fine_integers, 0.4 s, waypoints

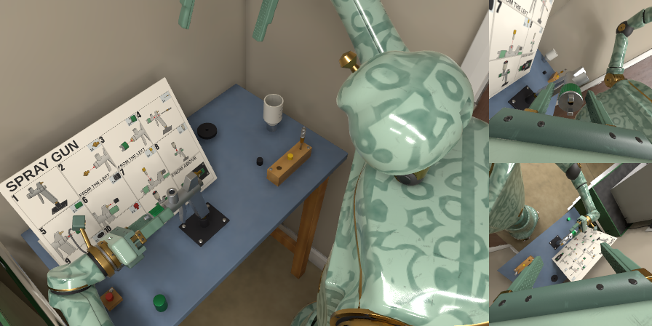R 390 -107 554, 16 41 -90, 72 57 39, 110. L 500 15 170, -42 -91 0, -64 30 71, 60. Base. Camera 188 394 905, 20 -59 -78, -95 -32 0
39048,-10702,55364,-12575,-27631,-7061,11000,50037,1503,17010,12942,-9039,2791,5965,0,0,0

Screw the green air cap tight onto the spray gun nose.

39043,-10695,55370,-12577,-27633,-7061,11000,49950,1704,16922,12528,-9784,3630,1427,1,-2,-2
